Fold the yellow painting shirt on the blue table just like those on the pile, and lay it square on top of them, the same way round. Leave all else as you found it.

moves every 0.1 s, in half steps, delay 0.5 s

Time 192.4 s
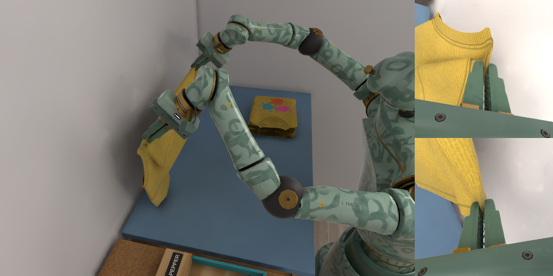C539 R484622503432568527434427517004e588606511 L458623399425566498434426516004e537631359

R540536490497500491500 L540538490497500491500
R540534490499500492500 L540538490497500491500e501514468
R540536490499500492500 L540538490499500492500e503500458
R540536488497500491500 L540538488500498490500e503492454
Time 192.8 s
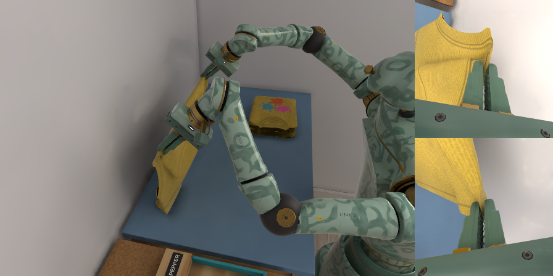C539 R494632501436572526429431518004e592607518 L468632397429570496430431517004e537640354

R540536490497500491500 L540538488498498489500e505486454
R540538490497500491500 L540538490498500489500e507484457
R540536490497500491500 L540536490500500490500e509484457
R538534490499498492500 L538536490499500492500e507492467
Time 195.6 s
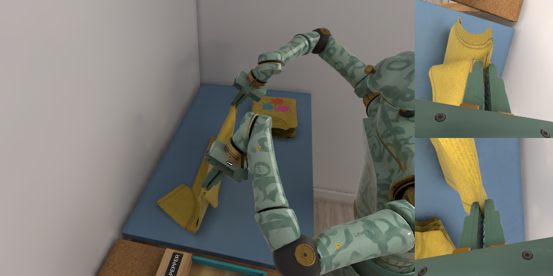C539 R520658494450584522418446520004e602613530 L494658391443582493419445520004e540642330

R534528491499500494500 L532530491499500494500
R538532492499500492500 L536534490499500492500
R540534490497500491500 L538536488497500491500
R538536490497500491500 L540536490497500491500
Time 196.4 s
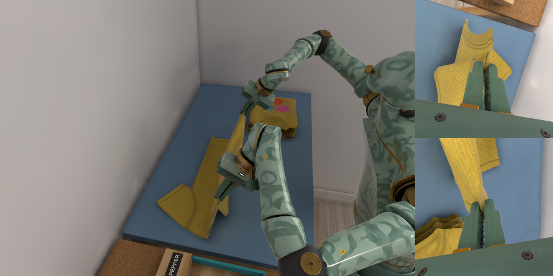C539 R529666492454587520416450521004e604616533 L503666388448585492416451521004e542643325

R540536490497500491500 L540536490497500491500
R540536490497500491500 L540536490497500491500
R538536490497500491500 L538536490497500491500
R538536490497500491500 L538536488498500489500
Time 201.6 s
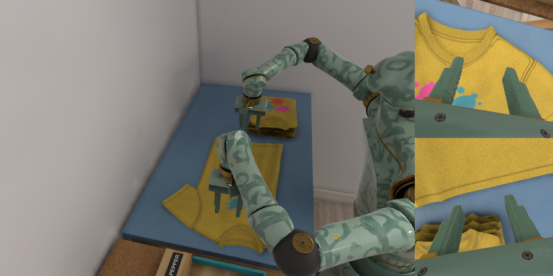C539 R535682490498600509403496524050e594621526 L509682387492598481403497524050e540640332

R498500502
hold
hold
R502506498 L500506498502500498500
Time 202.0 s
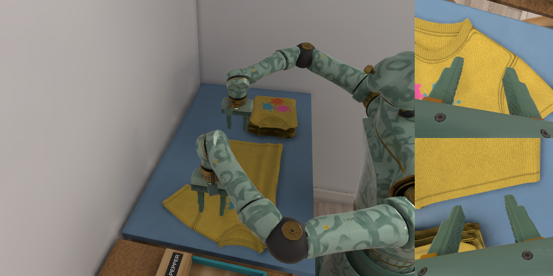C539 R523685493502600508403500524050e587623521 L497685390496598480403501523050e538642340

R500516498 L500516498
R501528496498500500500 L498528498506502499500
R501538496 L498538498510502500500
R501542496496500499500 L501542496511500498500
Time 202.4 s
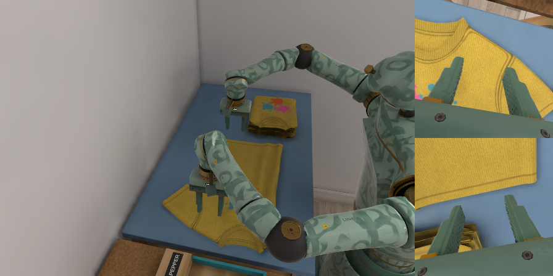C539 R522686494502600508403500525050e587624520 L496686390495598480403500524050e538643341

R501542496 L501542496511500498500
R501542496498500502500 L499542496511502498500
R501540494498500502500 L501540496511502498500
R501530496498500502500 L500530498
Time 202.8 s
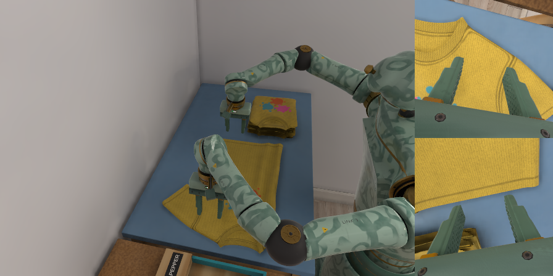C539 R522689493502600507403500524050e586626520 L496689390496598483403500524050e538646340

R500520498498500502500 L500520498504500499500
hold
hold
L500498500
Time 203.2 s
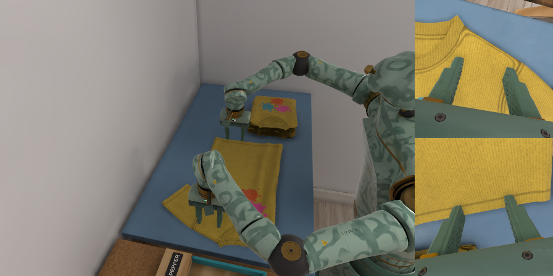C539 R522699492502600505403500524050e585631521 L496699389498600491403500525050e540655337

hold
R502500500 L502500500
R502502500 L502502500
R502504500 L502504500
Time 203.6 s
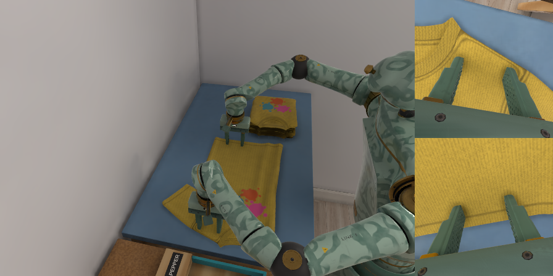C539 R522704492501600504403500524050e585635521 L496704389499600494403501525050e541658335

R500506500 L500504500
R500506498 L500504498
R502506498 L502506498
L502506500
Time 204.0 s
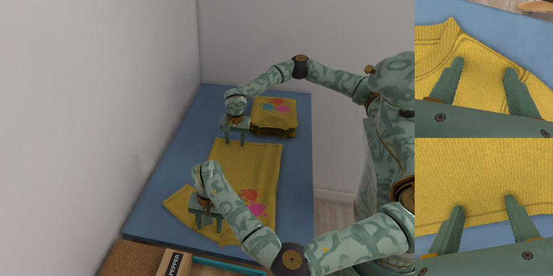C539 R522704492501600504403500524050e585635521 L496704389499600494403500525050e541658336

L500506500
L500506500
hold
hold
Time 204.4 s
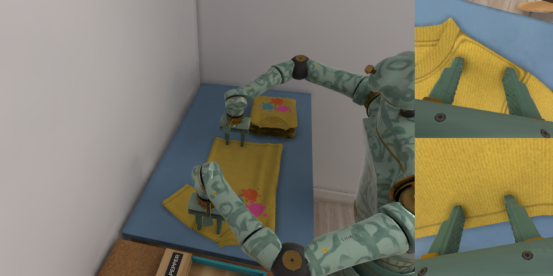C539 R522705492500600504403499524050e585635521 L496705389499600494403500525050e541659336

hold
L500504500
R500506500500500498490 L500504500500500500490
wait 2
L500506500
R502506498498498498490 L500506500500500500490
L500504500
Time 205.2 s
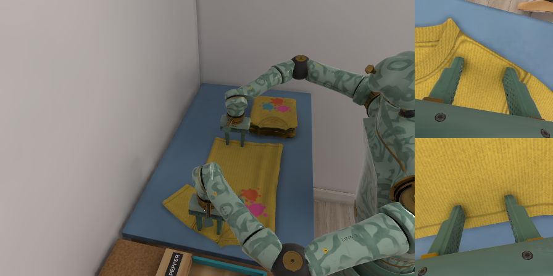C539 R522705492500600504403499524050e585635521 L496706389499600495403500525050e541660336

R502508500500500500500
hold
R502506500500500498500 L500506500
hold
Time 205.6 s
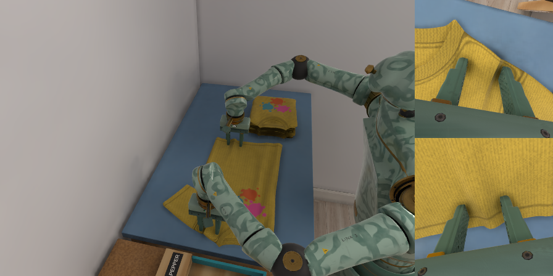C539 R522705492501600504403499525040e585635521 L496706389499600495403500525040e541660336

hold
L500504500
hold
hold
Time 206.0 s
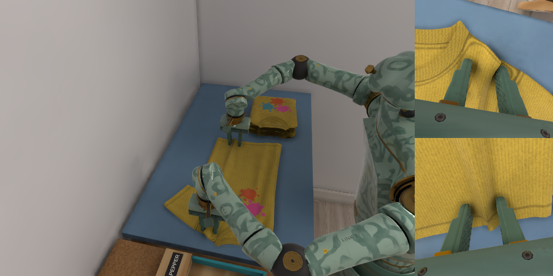C539 R522705492500600504403499524030e585635521 L496706389499600495403500525030e541660336

hold
hold
R502508500 L500506500
hold
hold
R502506500 L500504500
hold
R502508500 L500506500
hold
R502506500 L500504500
hold
R502508500 L500506500
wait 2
R502506500 L500504500
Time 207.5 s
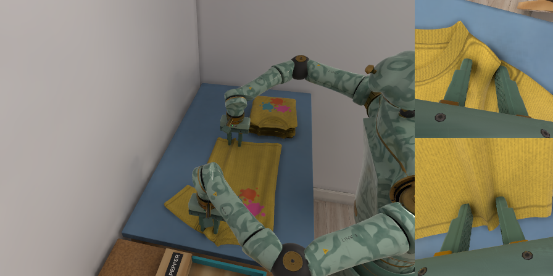C539 R522705492501600504403500524030e585635521 L496706389499600495403500525030e541660336

hold
R502508500 L500506500
hold
hold
R502506500 L500504500
hold
R502508500 L500506500
hold
hold
R502506500 L500504500
hold
R502508500 L500506500
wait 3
R502506500 L500504500
hold
R502508500 L500506500
hold
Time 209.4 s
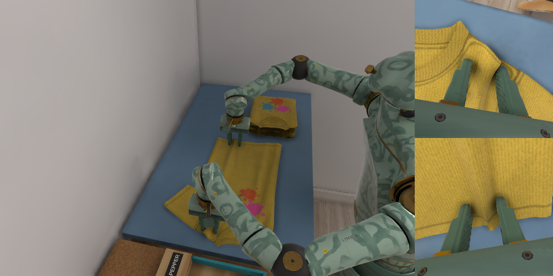C539 R522705492501600504403500524030e585635521 L496706389499600495403500525030e541660335

hold
L500504500
R502506500
L500506500
R502508500
hold
R502508500500500498490 L500506500500500500490
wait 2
R502506500
R502506500500500500490 L500504500500500500490
R502508500
R502508500500500498497 L500506498498500500497
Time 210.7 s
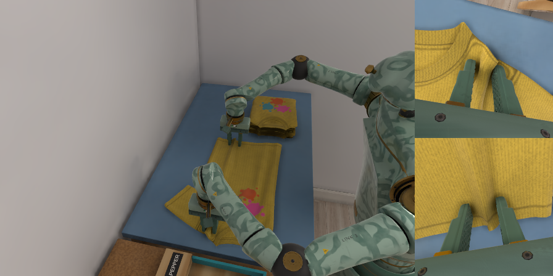C539 R522705492501600504403500524030e585635521 L496706389499600495403500525022e541660335

hold
R502506500500500498495 L500506500500500500495
R502508500
hold
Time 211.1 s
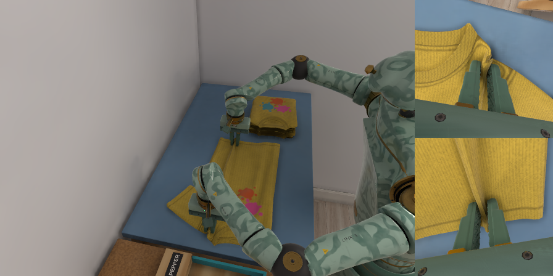C539 R522705492500600504403499524011e585635521 L496706389499600495403500525011e541660335

hold
hold
hold
hold
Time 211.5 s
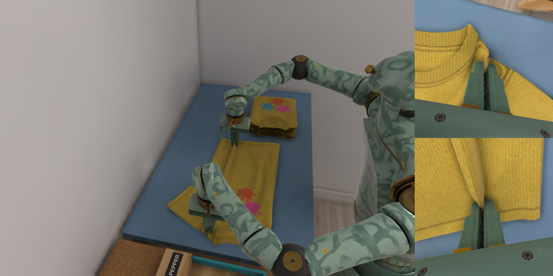C539 R522705492501600504403500524003e585635521 L496706389499600495403500525003e541660335

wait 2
L500500498498498502500
R504506501500500500500 L502496498
R508500501 L505490497
R510492500 L509484497
R512482498 L513478496
R515474496 L515474496
R519468495 L519468495
R523464494 L523464494
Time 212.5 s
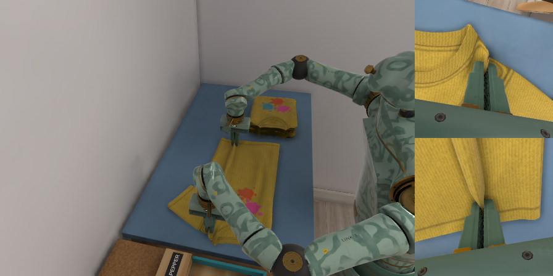C539 R522705492501600503403500524003e585635521 L496705389498600494403500524003e541659335

R528462492 L528462492
R530462493 L530462491
R532462493 L532462491
R534462491 L534462491
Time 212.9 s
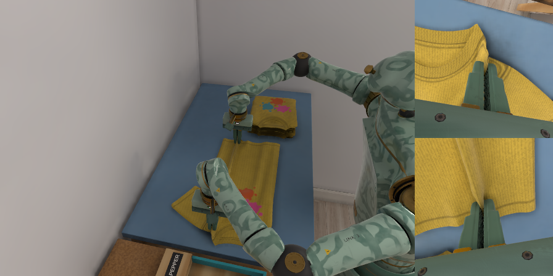C539 R525701491501600504403500524003e587633523 L499700388498600494403499524003e541657333

R534462491 L534464491
R534464491 L534464491
R536464492 L536464490
R536464492 L536464490
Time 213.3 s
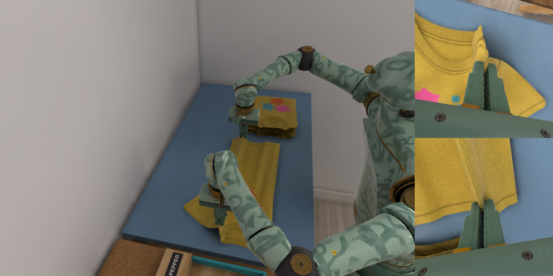C539 R530693490501600504403500524003e591628526 L504693386498600494403499524003e541651328

R536464492 L536466490
R536466492 L536466490
R536468492 L536466490
R536466492502500500500 L538468492
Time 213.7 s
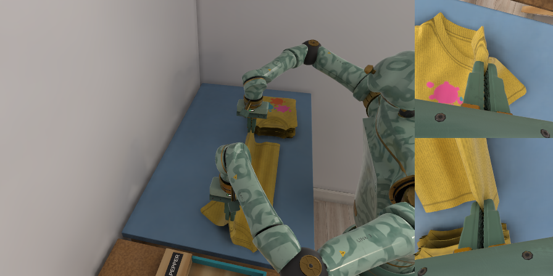C539 R538684488501600503403500524003e595624529 L512684384498600495403499524003e543645324

R536468492502500502500 L538468492500500500500
R538468490501500504500 L536466490500500502500
R538468490501500504500 L538468490501500504500
R538468492501500504500 L538470490501500504500e510484485
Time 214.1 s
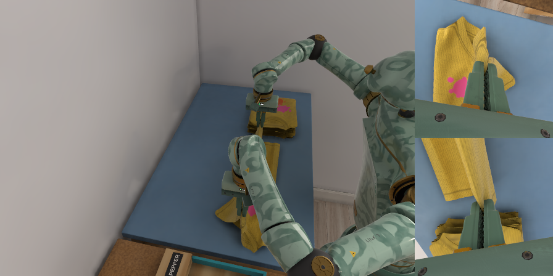C539 R546677486501600503403500524003e600620531 L520676382498600495403499524003e544638319

R536470492501500504500 L536470490501500504500
R534472491501500504500 L534472491501500504500
R530476493 L530476491501500504500
R525480494502500502500 L526480492499500504500
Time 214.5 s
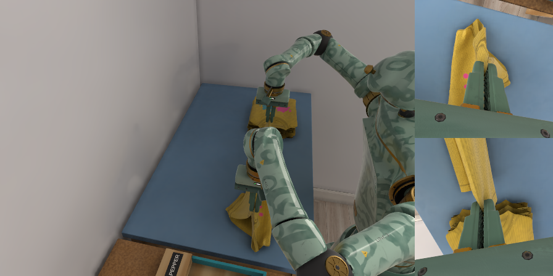C539 R554670484498600504403497524003e605616533 L528669381496600495403498524003e547632316

R521486495501500504500 L521484495
R517488497 L517488497500500502500
R511490498 L511492496
R507494497 L507496497
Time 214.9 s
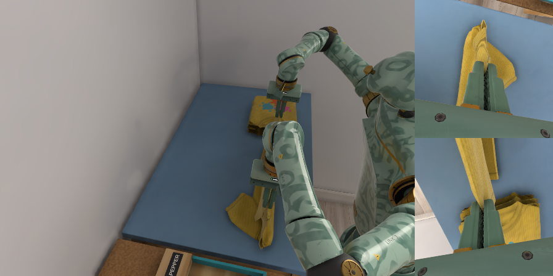C539 R562663482495600505403494524003e610614535 L535663379492600496403493524003e550628312

L504498499
L502498500
hold
hold
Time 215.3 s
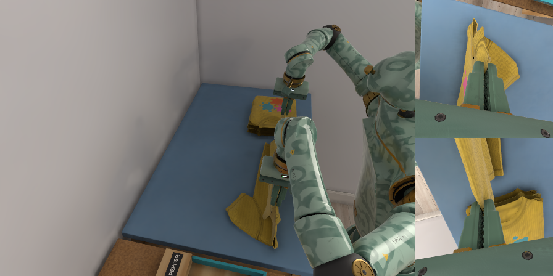C539 R566660481493600506403492524003e613612536 L540660378490599496403492524003e551625310

hold
hold
R502500500
hold
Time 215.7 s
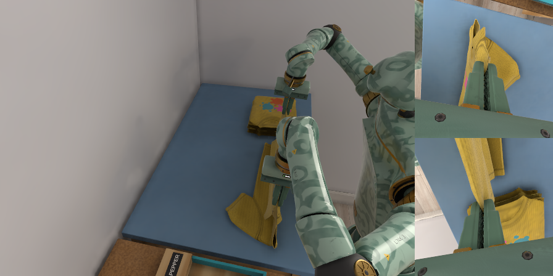C539 R566660481493600506403492524003e613612536 L540660377491599496403492524003e552624310

hold
hold
hold
R500496500500500502500 L502498500502500500500
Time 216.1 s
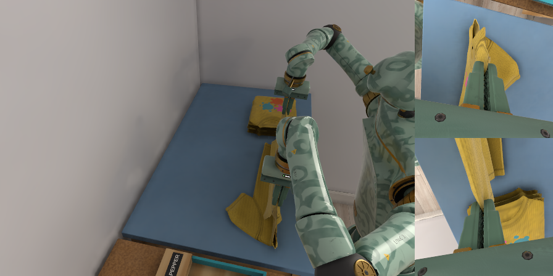C539 R566660481493600506403492524003e613612536 L540660377491599496403492524003e552624310

hold
R500500500498502498500 L502502500500500498500
R500508500499502496500 L500508500499500496500
R500514500499500494500 L498514500499500494500
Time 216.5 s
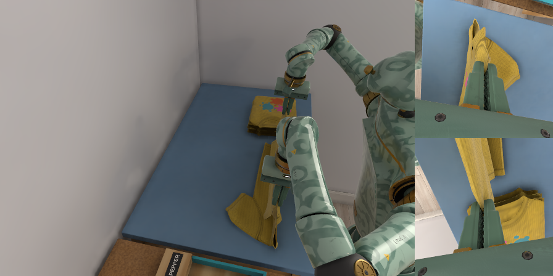C539 R566660481493600506403492524003e613612536 L540660377491599496403492524003e552624310

R498518500499500494500 L498518500499500494500
R496520501497500491500 L498522500497500491500
R493524503497500491500 L494524501497500491500
R489526502497500491500 L489524504497500491500
